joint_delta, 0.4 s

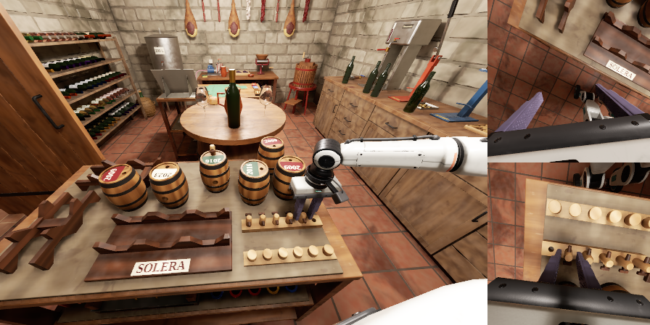R joints 96 69 -112 116 85 -74 -118, 388 -327 68, -1 0 -100, 26 97 0, 35. L joints 128 86 -104 122 106 -109 58, 320 390 270, 0 0 -100, 34 -94 0, 128. Torso joints 399. Base. Head -19 39. Camera 151 -28 560, 74 -25 -63, -33 -94 0

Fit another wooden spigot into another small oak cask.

R490498497498491511502465
